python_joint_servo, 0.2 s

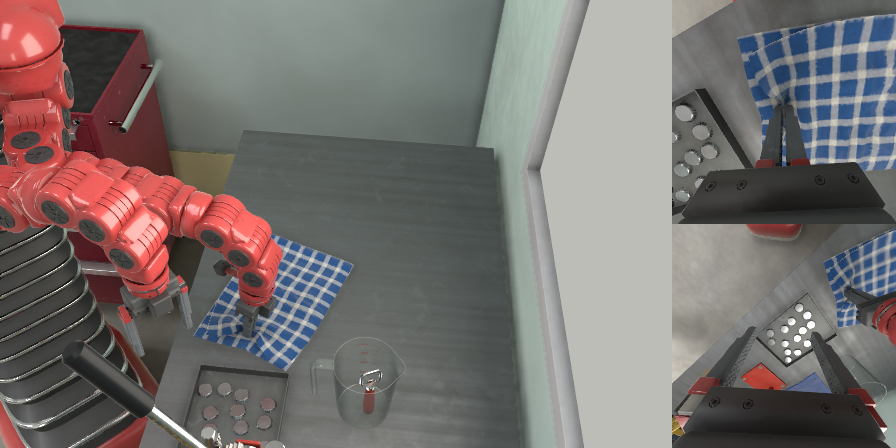R joints -26 37 -2 1 1 -38 30, 644 127 230, 0 0 -100, 0 100 0, 80. L joints -29 31 32 -2 -4 -32 -8, 586 317 18, -17 -9 -98, -44 90 0, 4. Torso joints 729. Camera 1349 -79 1184, -54 45 -71, 63 78 1
right.servo_j([-0.451, 0.638, -0.038, 0.013, 0.026, -0.656, 0.532])
right.gripper.move(0.080)
left.servo_j([-0.509, 0.542, 0.558, -0.032, -0.072, -0.553, -0.142])
left.gripper.move(0.004)
torso.move(0.729)

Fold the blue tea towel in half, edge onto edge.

right.servo_j([-0.439, 0.639, -0.046, 0.013, 0.032, -0.655, 0.537])
left.servo_j([-0.542, 0.549, 0.585, -0.012, -0.099, -0.580, -0.169])
left.gripper.move(0.006)
